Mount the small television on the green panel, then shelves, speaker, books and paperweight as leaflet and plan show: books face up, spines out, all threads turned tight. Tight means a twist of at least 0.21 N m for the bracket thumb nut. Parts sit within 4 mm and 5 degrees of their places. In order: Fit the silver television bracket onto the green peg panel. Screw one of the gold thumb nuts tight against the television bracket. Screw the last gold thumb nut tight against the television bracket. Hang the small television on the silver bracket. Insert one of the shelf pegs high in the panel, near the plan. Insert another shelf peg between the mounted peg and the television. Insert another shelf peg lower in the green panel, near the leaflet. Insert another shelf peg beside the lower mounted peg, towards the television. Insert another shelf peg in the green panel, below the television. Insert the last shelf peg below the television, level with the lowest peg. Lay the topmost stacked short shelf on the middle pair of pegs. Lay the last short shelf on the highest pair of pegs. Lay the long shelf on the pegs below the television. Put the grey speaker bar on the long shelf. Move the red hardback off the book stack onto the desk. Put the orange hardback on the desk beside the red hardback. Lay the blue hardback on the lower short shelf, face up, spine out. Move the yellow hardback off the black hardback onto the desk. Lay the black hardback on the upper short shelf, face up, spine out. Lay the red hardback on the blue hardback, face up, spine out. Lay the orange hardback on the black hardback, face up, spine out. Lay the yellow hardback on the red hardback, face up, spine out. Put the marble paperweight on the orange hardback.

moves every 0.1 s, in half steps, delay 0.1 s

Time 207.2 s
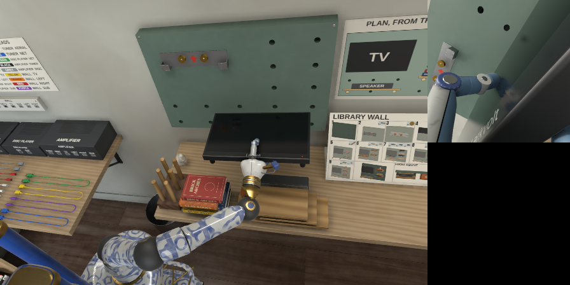C547 R505707433521480596505598519048t500494637i531532650m469533649e418713338

R454472532514500497500
R424480530516500497500
R404488522518500496500
R398494516516498497500
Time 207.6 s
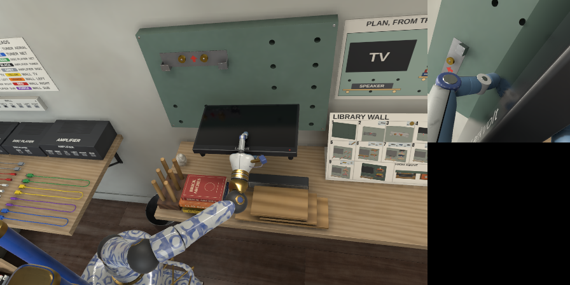C547 R494703439521472594506596527048t500494637i531532650m469533649e415710336

R398498509514498497500
R397498507513498496500
R398500505513498496500
R399500500516496497500
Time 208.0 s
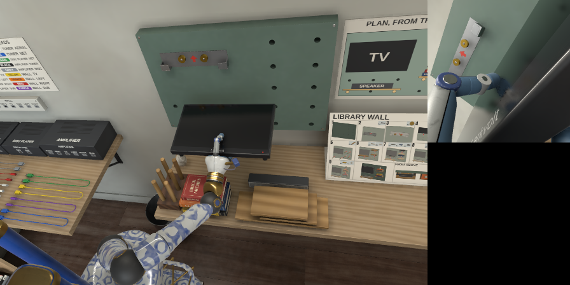C547 R472703442521465591508594534048t500494637i531532650m469533649e405707327

R400500498516496497500
R406500496516498497500
R418498494516498497500
R431496490516496497500
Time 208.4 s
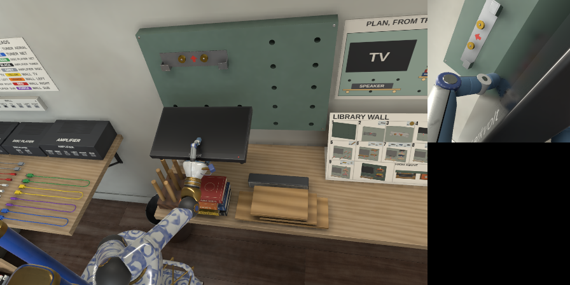C547 R451705441521458588509591541048t500494637i531532650m469533649e397705321

R445492487518496496500
R459488486518498496500
R480488490
hold
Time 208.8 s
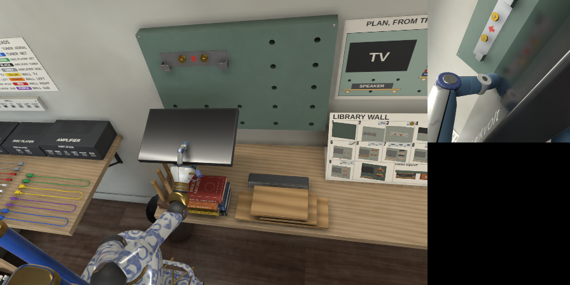C547 R441705439520451585510587548048t500494637i531532650m469533649e394706318

hold
hold
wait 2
R497490499
hold
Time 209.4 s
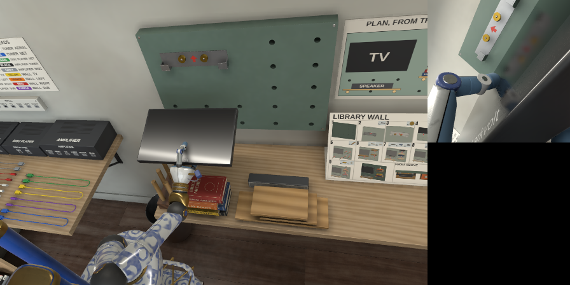C547 R440705438519450585511587549048t500494637i531532650m469533649e394706318

hold
hold
R502474512514500497500
R505456526525500494500
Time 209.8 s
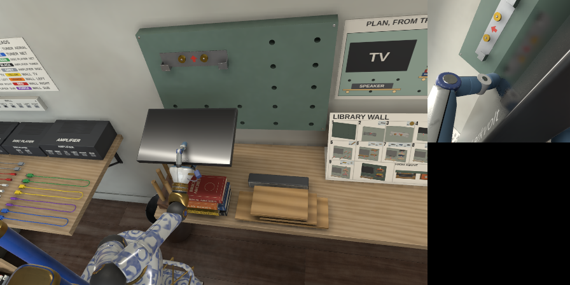C547 R440705438519450585511587549048t500494637i531532650m469533649e394706317

R509442539533500493500
R513434544540500493500
R512428549542500492500
R512430553542498492500
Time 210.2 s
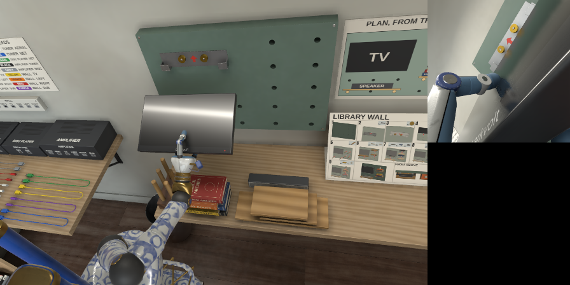C547 R442694445516433573514575565048t500494637i531532650m469533649e407709326

R511436558544500492500
R512444559544500492500
R511450564544500492500
R511454564542500492500
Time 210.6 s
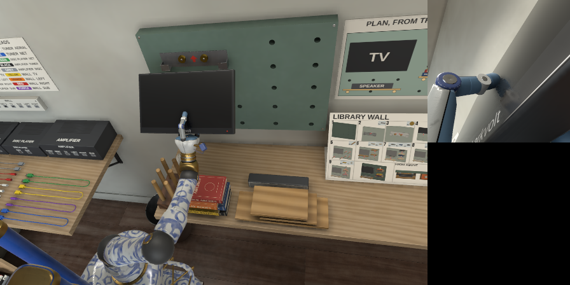C547 R445682456511414550518552584048t500494637i531532650m469533649e425717346

R511460564540500493500
R510462560538500494500
R505466553533500493500
R505470545528500495500
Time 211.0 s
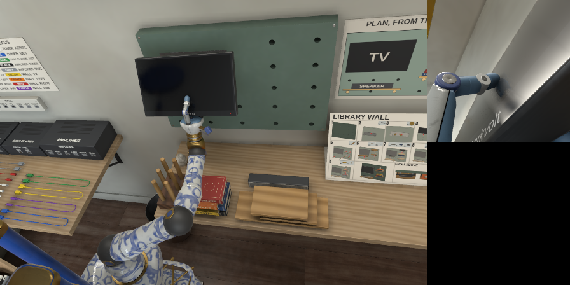C547 R449675469506403524520525595047t500493637i530532650m469531649e434727374

R505474534522500497500m500480500
R503478527518500498500
R500482513
hold
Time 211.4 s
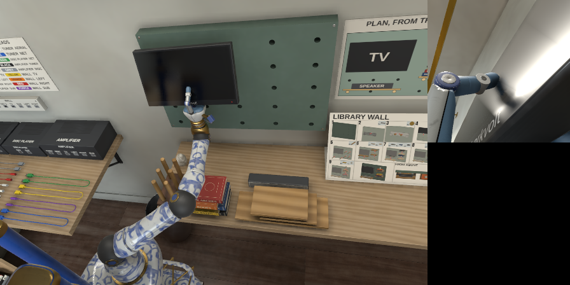C547 R450671477502400508521508598047t500493637i530531650m469531650e433734392

R499488496
hold
Rt500502497
Rt500488500
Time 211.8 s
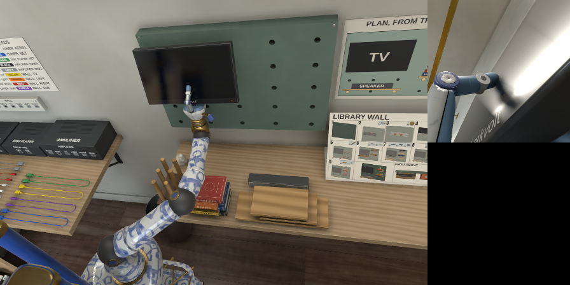C547 R450671478502400507521508598047t500493637i530531650m469530650e433734393

Rt500491497
Rt500491496
Rt500491496
Rt500488498i498495500
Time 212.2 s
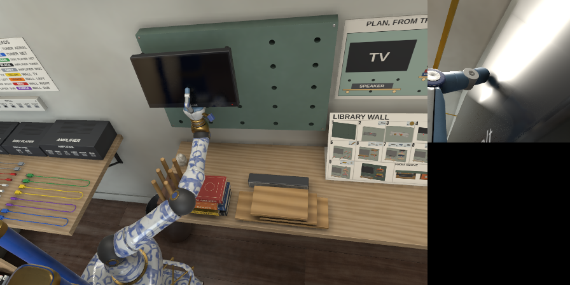C547 R450671478502400507521507598046t500478637i532517650m468517650e433734393

Rt500489502i496496500
hold
hold
hold
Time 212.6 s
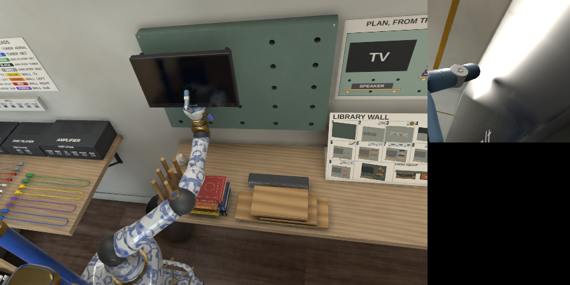C547 R450671478502400506521507598052t500465637i530514650m468513650e433734394

E495491
E480468
E461438
E447416
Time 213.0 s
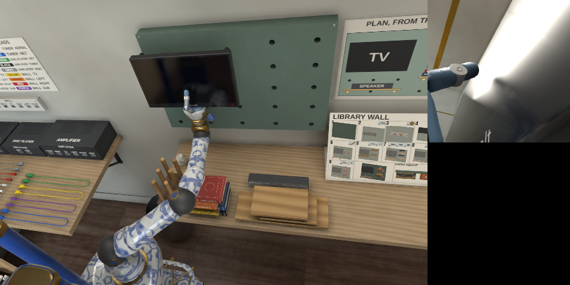C547 R450671478502400506521507598052t500465637i530513650m468513650e433734394

E445412
E458432
hold
hold
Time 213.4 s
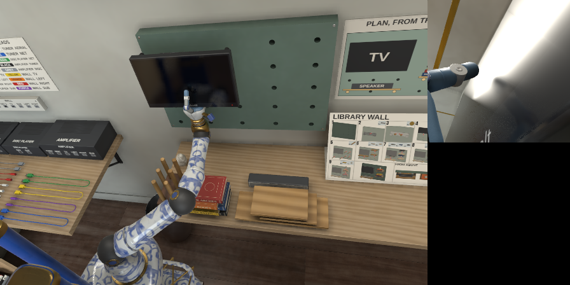C547 R450671478502400506521507598052t500465637i530513650m468513650e433734394

hold
hold
hold
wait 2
R504494519498500501500
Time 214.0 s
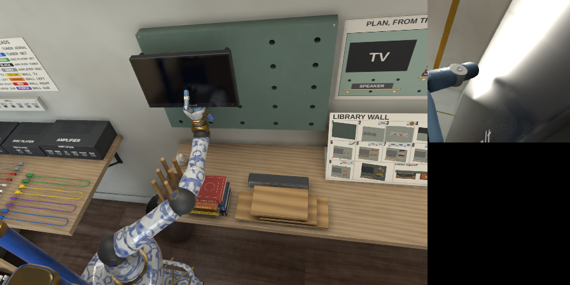C547 R450671478502400506521507598052t500465637i530513650m468513650e433734394

R509500542497500502500
R510514554492500503500t500509502
R509512552492500506500i499499500m501499500
R510494546i497497500
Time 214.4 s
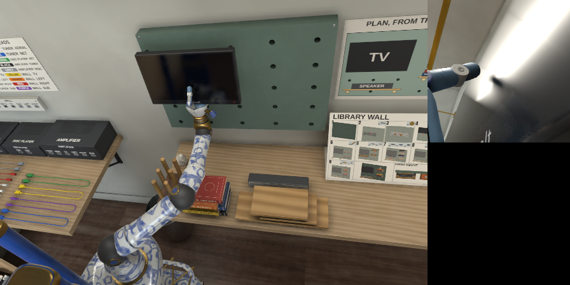C547 R452675487503401510520510597048t500469639i528513650m468513650e431737401

R508488540497500502500i496496500
R503490522497500502500i495496500
Ri495496500
Rt500502499i496496500
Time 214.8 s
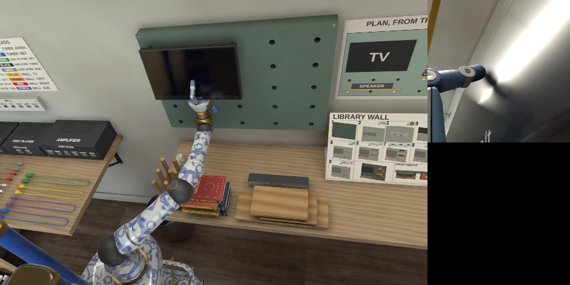C547 R454676494505401511520512597044t500473640i526512651m468513650e428740409

Rt500504498m500498500
hold
R499488503
R500488507t500500501
R502488511t500501500i497496499
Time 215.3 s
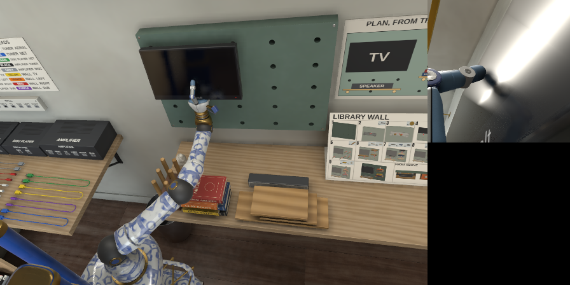C547 R454675494505401511520512597043t500474639i525512652m468512650e428740409

R502488511t500503499i496496499m502498500
R501488512t500506498i495496500
R501488512t500509497i494496500m502498501
R501488512t500512495i494496499m502499500
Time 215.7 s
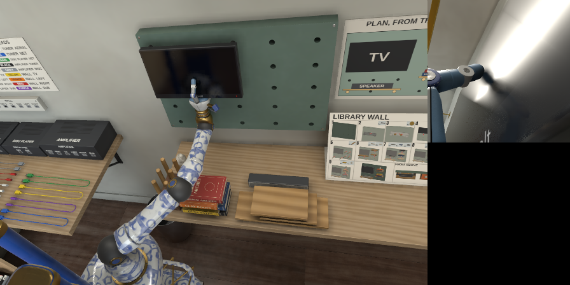C547 R454675496505401510520511597041t500471640i522509651m469510650e426742412

R502490513
R501490516
R498488497498500501500t500504499i497497499
R497488495496500501500t500508498i496497499m502499500
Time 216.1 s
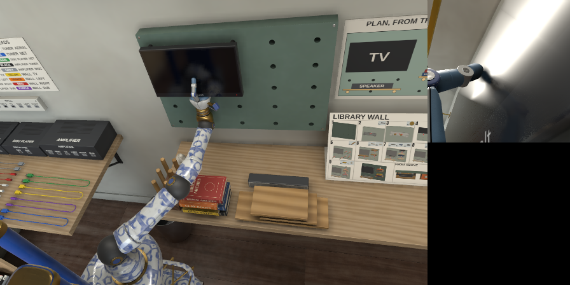C547 R455675498504400509520510597037t500470640i518508651m471509650e424743416

Rt500510497i495496499m503498500
Rt500513495m504497500
Rt500516493
Rt500518491
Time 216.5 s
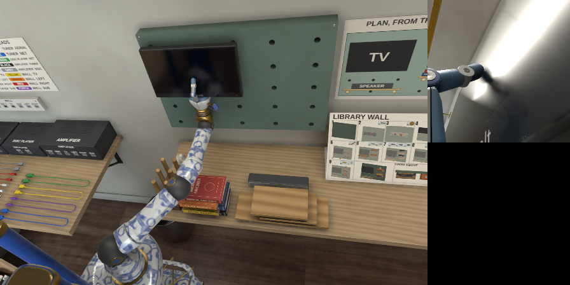C547 R454675497504400509520509597034t500472640i517509652m473509651e425742415

R498490504494500502500
R499492506
R501496509
R501502509
R500508507t500502499
